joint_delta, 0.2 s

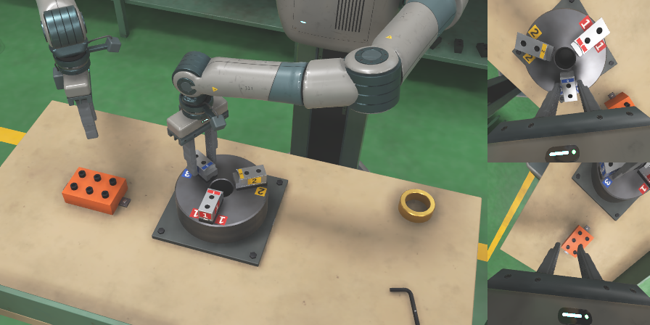R joints 93 67 -83 106 -86 99 -81, 548 -444 193, 0 0 -100, 87 50 0, 44. L joints 96 -10 -99 83 97 -81 151, 514 -201 109, 0 0 -100, 86 -51 0, 44. Torso joints 728. Base. Camera 1361 171 1137, -63 -20 -75, -30 95 -1

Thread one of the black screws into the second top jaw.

R499500500500500499500500 L509502508500508492498500 B500500500
